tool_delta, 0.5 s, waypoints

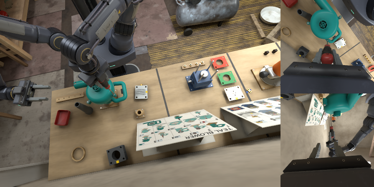R -488 552 222, 100 7 0, -1 1 100, 45. L -221 546 261, 0 100 0, 61 1 79, 32. Base. Camera 888, -10 93 34, 99 10 0

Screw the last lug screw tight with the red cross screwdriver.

R500500500 L500504501499500629491 B500500500
